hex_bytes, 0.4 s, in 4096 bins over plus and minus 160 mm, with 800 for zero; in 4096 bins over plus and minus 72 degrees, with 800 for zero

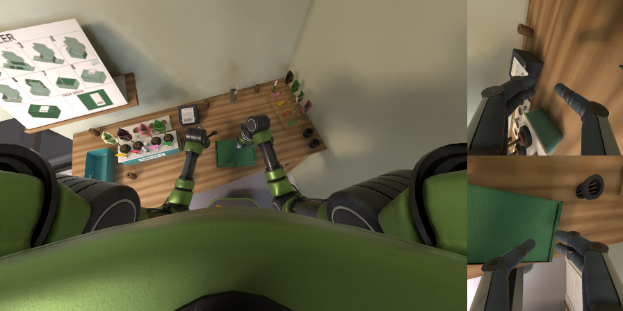R 82 780 362, 21 96 16, 92 -25 31, 30, tips 0 -24 146, 12 23 147, -12 23 147. L -189 803 454, -23 63 74, 37 76 -53, 29, tips 0 24 146, 12 -23 146, -12 -23 146. Base. Head 0 69. Camera 910, 0 93 36, 100 0 0

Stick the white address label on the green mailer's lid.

A1B85E8238E378FA67C2B80080080080080080080080080059768B9E397B972925C32800800800800800800800800800800800800800800
